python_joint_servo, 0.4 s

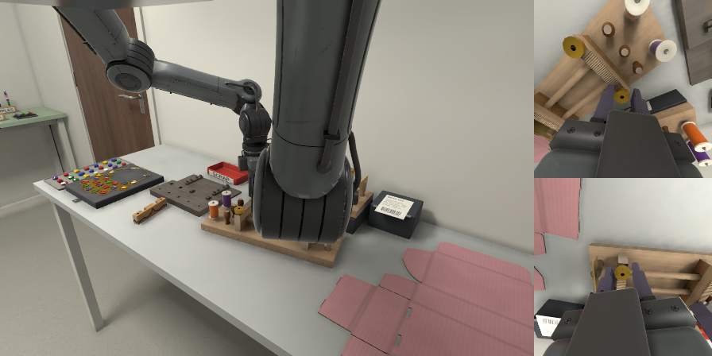R joints 2 -4 -32 82 34 -85 152, 393 -53 92, 0 0 -100, -45 89 0, 33. L joints 37 22 -59 68 -71 -45 -104, 450 152 91, 0 0 -100, 63 78 0, 33. Torso joints 649. Base. Camera -168 -340 503, 73 53 -42, 59 -81 1
right.servo_j([0.038, -0.078, -0.560, 1.430, 0.585, -1.491, 2.650])
right.gripper.move(0.033)
left.servo_j([0.645, 0.390, -1.036, 1.192, -1.245, -0.782, -1.820])
left.gripper.move(0.033)
torso.move(0.649)
base.move(0.000, 0.000, 0.000)

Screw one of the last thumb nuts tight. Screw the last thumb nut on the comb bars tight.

right.servo_j([0.030, -0.043, -0.536, 1.455, 0.302, -1.501, 2.292])
left.servo_j([0.554, 0.349, -0.855, 1.179, -1.267, -0.905, -1.314])
